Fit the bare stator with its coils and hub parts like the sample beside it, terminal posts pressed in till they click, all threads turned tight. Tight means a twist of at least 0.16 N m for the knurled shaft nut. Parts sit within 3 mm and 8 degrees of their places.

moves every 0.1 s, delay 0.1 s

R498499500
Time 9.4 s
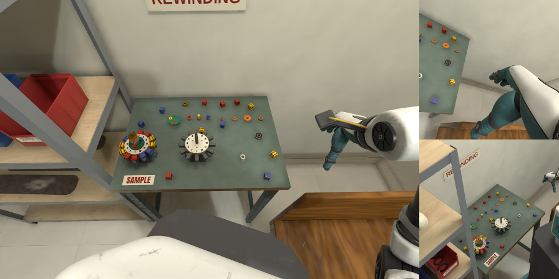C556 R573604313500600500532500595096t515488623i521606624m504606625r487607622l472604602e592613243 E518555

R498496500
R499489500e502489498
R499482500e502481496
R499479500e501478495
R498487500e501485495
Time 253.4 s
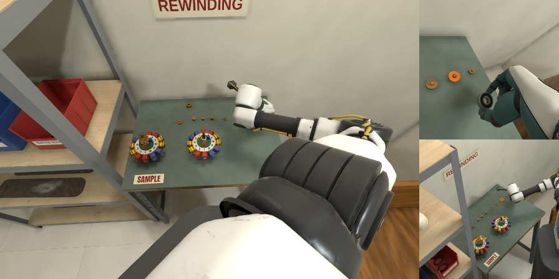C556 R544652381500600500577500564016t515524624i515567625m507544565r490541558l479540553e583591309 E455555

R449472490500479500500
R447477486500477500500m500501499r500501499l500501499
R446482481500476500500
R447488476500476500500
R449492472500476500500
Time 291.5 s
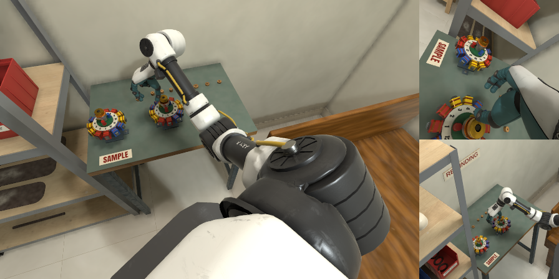C557 R447627381500600499400500497039t520524624i524578626m506577626r490540566l479539560e510607323 E455555

R523500497500486500500t493493500
R521500486500486500500t497490501
R515499478500486499500t501489501
R504498475500486499500t506492501
R494499476500487500500t508498501
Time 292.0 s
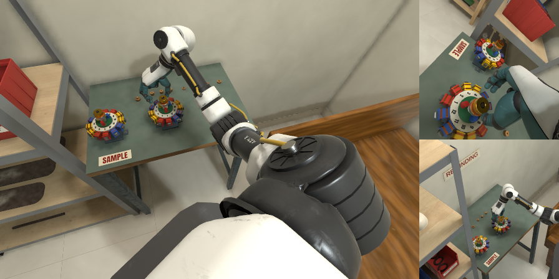C557 R454628377500600500403500474048t506515624i524578626m506577626r490540566l479539560e516607323 E455555

R485499484500490500500t507502500
R481499493500493500500t504506500
R482498504500496500500t501508500
R485498512t497509500
R493498519t491508500
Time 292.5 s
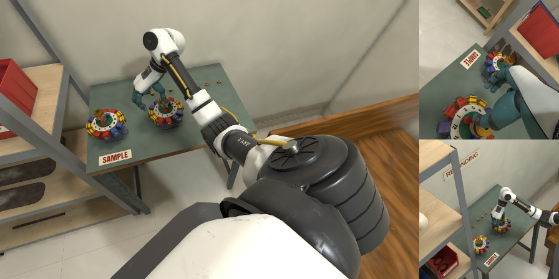C557 R448628372500600500409500459051t524511624i524578626m506577626r490540566l479539560e508607322 E455555

R503499521t489502500
R514500517t490498500
R520499510t493494500
R522499499t497491500
R519499490t501492500
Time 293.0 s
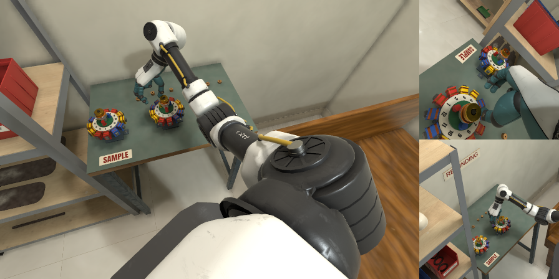C557 R450628379500600500409500458040t511523624i524578626m506577626r490540566l479539560e508602326 E455555

R511499490t504494501
Rt506498501
Rt505500501
Rt504502500
R500498499
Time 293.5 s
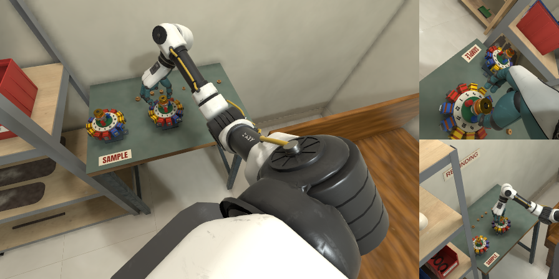C557 R455628377500600500409500459050t513513625i524578626m506577626r490540566l479539560e513605325 E455555

Rt502503500
R501498496t501504500
R502497491
R497497486t501504500
R486498482t501505500
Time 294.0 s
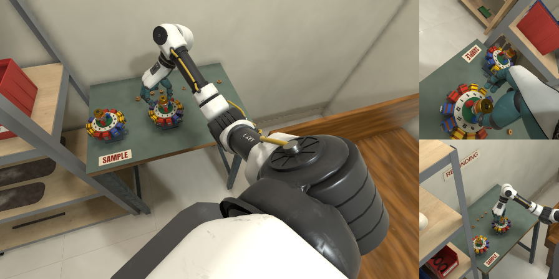C557 R455628376500600500409500459049t515514625i524578626m506577626r490540566l479539560e514605325 E455555

R477498487t500505499
R475498498t498508499
R482498511t495508499
R493499520t492505500
R505500520500500500500t494501500
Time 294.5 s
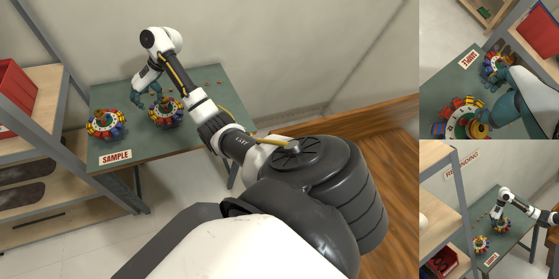C557 R447628374500600500409500459043t519520624i524578626m506577626r490540566l479539560e506605323 E455555

R516499514t495497500
R521498504t498495500
R521498494t500492501
R515498485t504492501
R506499478t507494501
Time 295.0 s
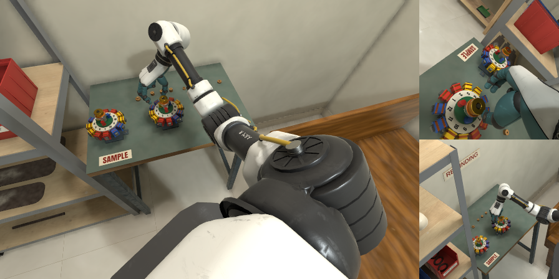C557 R454628378500600500409500459045t507518624i524578626m506577626r490540566l479539560e513604325 E455555

R495499477t509499501
R485499482t506503500
R480499492t503505500
R479499503t500505500
R484498513t497505500
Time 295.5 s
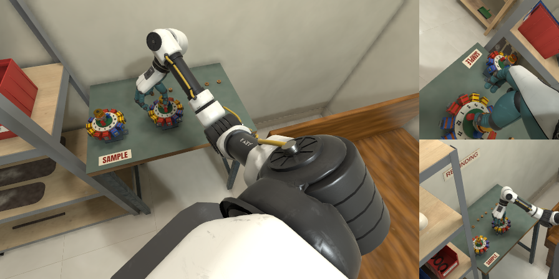C557 R449628371500600500409500459049t521513624i524578626m506577626r490540566l479539560e508607322 E455555

R494498520t493504500
R506499520t491500500
R516499516t491495500
R521500507t493491501
R523500495t498488501
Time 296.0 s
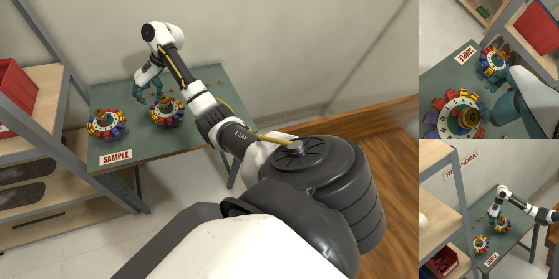C557 R450628380500600500409500459038t512525623i524578626m506577626r490540566l479539560e509602326 E455555

R518499485t501489501
R508498478t506492501
R495498478t506498500
R485499483t505501500
R480499493t503505500
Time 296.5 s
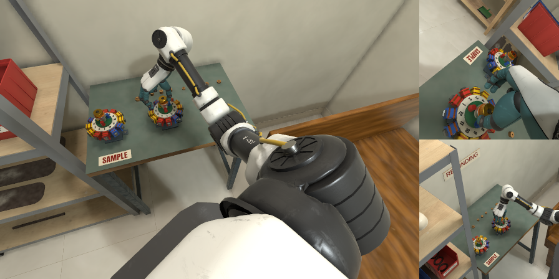C557 R453628372500600500409500459054t514508625i524578626m506577626r490540566l479539560e512608322 E455555

R479499504t501507500
R485498513t497508500
R493498520t491509500
R504499522t489506500
R515500518t487498500
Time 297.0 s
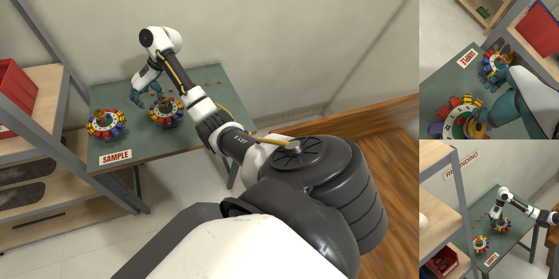C557 R446628377500600499409499459039t522523624i524578626m506577626r490540566l479539560e505603326 E455555

R522500508t490493500
R524500496t494488501
R518499486t500488501
R508499478t505490501
R497498478t509496501
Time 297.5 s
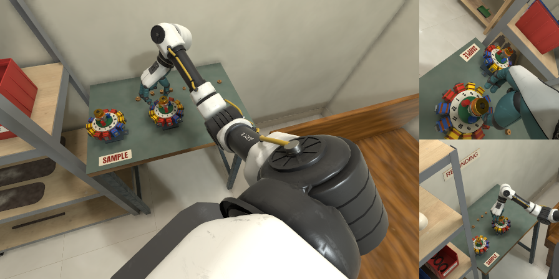C557 R455629376500600500409500459049t506513624i524578626m506577626r490540566l479539560e514606323 E455555

R486498483t508502501
R480499493t506506500
R478499503t502509500
R484498513t498511500
R493498520t492510500
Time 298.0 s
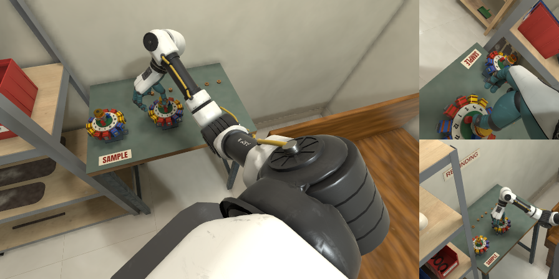C557 R447629372500600499409500459050t524513624i524578626m506577626r490540566l479539560e506606323 E455555

R505499522t489504500
R515499517t490498500
R522499507t493493500
R523499496t497490501
R518499491t501488501
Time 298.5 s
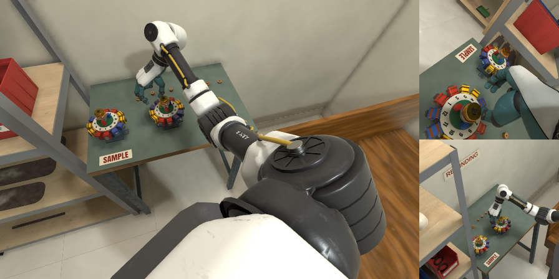C557 R451629379499600500409499459036t510526623i524578626m506577626r490540566l479539560e509602326 E455555

R512499493t507483503
R509499496t513479503
Rt517477504
Rt520475503
R509500498t524474503
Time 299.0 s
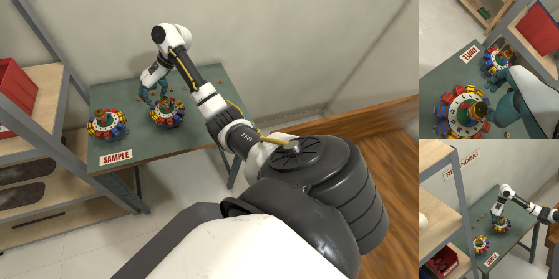C557 R454628377498600500409499458035t500528621i524578626m506577626r490540566l479539560e514604325 E455555

Rt527473502
Rt530472502
Rt530472501
Rt530472500
Rt529477499
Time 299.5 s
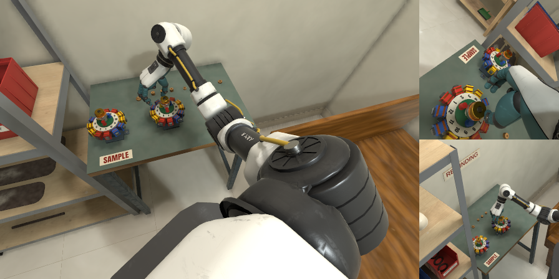C557 R455628377500600500409500457056t516507625i524578626m506577626r490540566l479539560e515605325 E455555

Rt496507501
Rt486516502
R497497500t486518502
R499490500t492511500
R502485500
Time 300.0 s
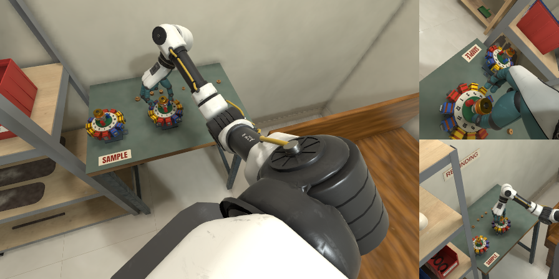C557 R455628377500600500409500459050t517513625i524578626m506577626r490540566l479539560e513604326 E455555

R507488501t498504499
R510497502
R508505502
R502509500
R500508499t500499500
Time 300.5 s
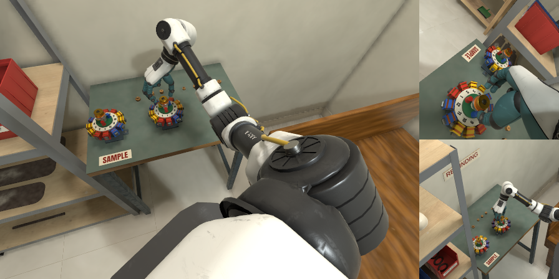C557 R458627379500600500409500459045t515517624i524578626m506577626r490540566l479539560e515604327 E455555

R499505498
hold
hold
Rt500501501i500498500m500498500
Rt500504500i500497499m500497499
Rt501516498i499492499m500492498r500500497l500501498
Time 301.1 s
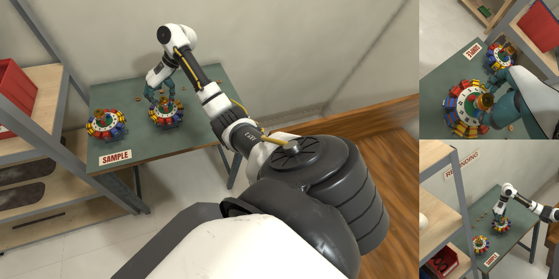C557 R458629379500600500409500459045t515517625i524577626m506576626r490540566l479539560e515604326 E455555

Rt500508499i500496500m500496499r500500499l500500499
Rt501516496i499491499m500492498r500500497l500500498
R500498498t500496501i500497501m500497501r500500501l500500501
Ri500496500
Ri501497500m500498501r500500502
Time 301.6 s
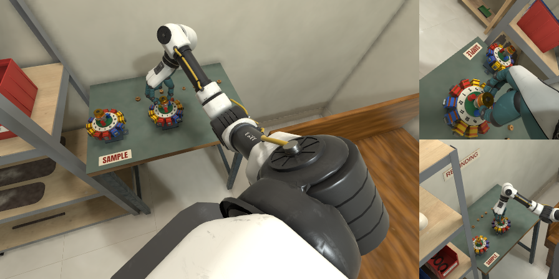C557 R458629378500600500409500459027t515526624i523568625m506568624r490540565l479539559e515604326 E455555

Ri501495500m500496500
Ri500496500m500496500
Ri500496501m500496501
Rt500504500i500499500m501500500
Rt501517496i499493497m500494497r500500498l500500499
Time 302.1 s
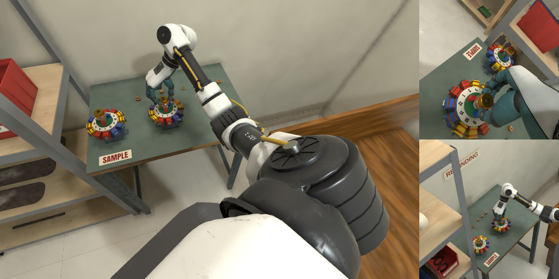C557 R457629378500600500409500459027t515522625i524563626m506565626r490540566l479539559e516604326 E455555

Rt502529491i498488495m499489494r500500497l500500497
Rt503533488i497484494m499485493l501500497
Rt503530488r500500497
Rt503531489i497482494m500484494r500500497l501501498
R500498498500505500500l500500498
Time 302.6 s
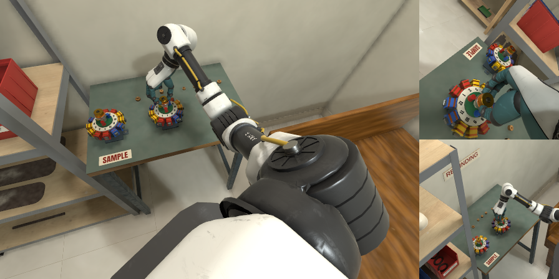C557 R458629378500600500409500459021t516528624i524563625m506564625r490540562l479540556e516604326 E455555

R500498498500512500500t502530488r500500497l500500498
R500498498500518500500t503531488l500500498
R500498498500520500500i497484494r500501497l500501498
R500498499500520500500
R500498499501519500500
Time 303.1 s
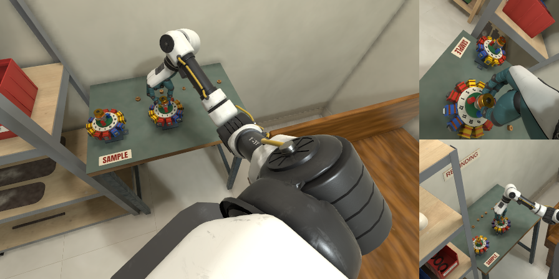C557 R457629378500600499401500488020t511527624i524561625m507564625r491541558l479540553e521609322 E455555

R500498499501519500500t509531488m499483492r499501498l500501498
R500498499500520500500
R500498499500520500500
R500498499500520500500t511531488r500502499
R500498500501520499500
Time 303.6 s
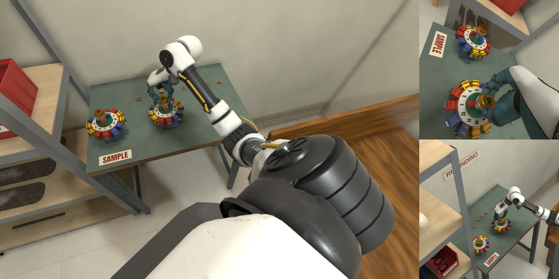C557 R457629378499600500403499523020t509528623i524560625m508565625r490542556l478541551e524614317 E455555

R500498500501520499500t514531488
R500498499500515500500
R501498499500508500500t516531487m498481491
R501498500
hold
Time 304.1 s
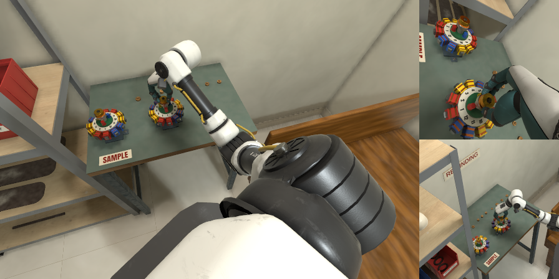C557 R458629378499600500409499542020t510528623i525560625m508565625r490543556l478541551e523617313 E455555

Rt516532487
hold
R500497499t509517495i498492497m498490496
R499497498t499500500i500499500m500499500
Rt499498500i500502500m500502500
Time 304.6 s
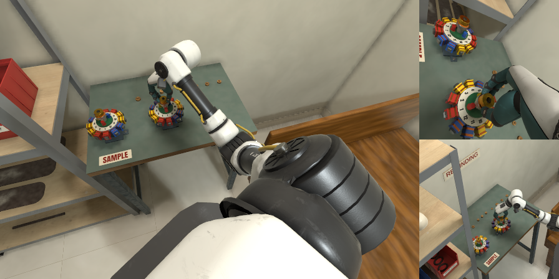C557 R457629378499600500409500542022t510527624i525561625m507565626r490543556l478541551e522617313 E455555

Rt500496500i500504500m501504500
Rt502491500i500513500m500510500r500499502l500499501
Rt504485500i500519499m499514499r500496504l501497503
R499494498t504491501i499515500m499510500r500499505l500498505
R499487499i499506500r500499503
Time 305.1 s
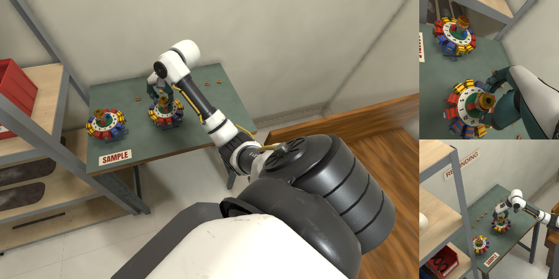C557 R457629378500600500410500543047t512515624i525577625m507578625r490541558l479539553e522617313 E455555

R500478499t502501500r500501505l500500502
R501470498l500501503
R511473491499507498500t501490500i500511500m499510500
R531485480496520496500t500485500i500515500m499514499r500500502
R546497470493530495500l501500501
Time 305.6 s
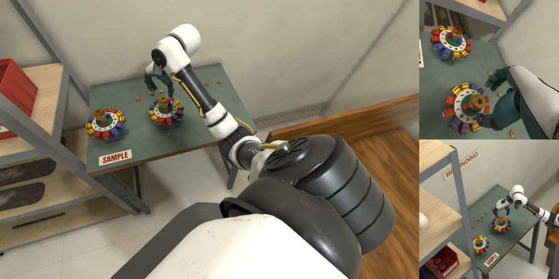C557 R461618376501600499413502549061t515509624i524585625m507585626r490541564l478540558e521615316 E455555

R551502468492532495500m500506500r500499501
R549504469492531496500m500502500r500499501
R545506472492530497500l500499501
R537509476493525498500
R527511482495518498500
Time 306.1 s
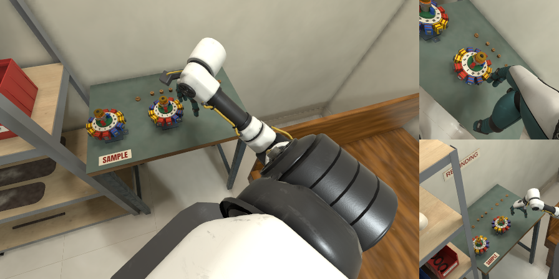C557 R487621359502598483456516588080t515499624i524594625m506594625r490540566l478539559e554613311 E455555

R516509489497511499500
R505504495
hold
R498499499499500499500
hold
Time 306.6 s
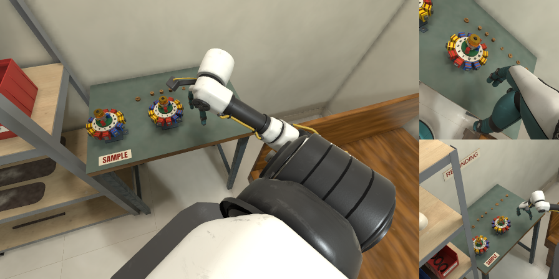C557 R492623356501598480466520592080t515499624i524594625m506594625r490540566l478539559e563610311 E455555

hold
hold
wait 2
R497499500
hold
hold
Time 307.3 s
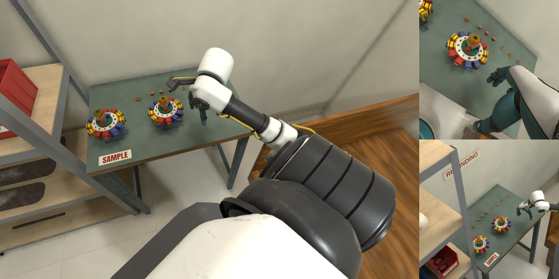C557 R491623357501598479466520592080t515499624i524594625m506594625r490540566l478539559e561610310 E455555

hold
hold
hold
hold
hold
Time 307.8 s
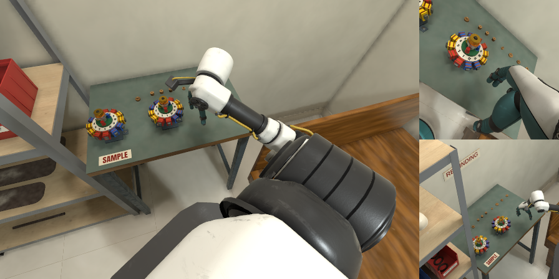C557 R491623357502598479466520592080t515499624i524594625m506594625r490540566l478539559e561611310 E455555

hold
hold
hold
hold
hold
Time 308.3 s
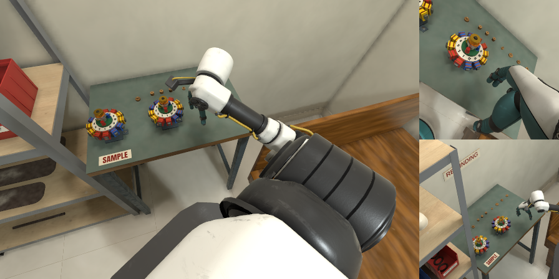C557 R491623357502598479466520592080t515499624i524594625m506594625r490540566l478539559e561611310 E455555

done
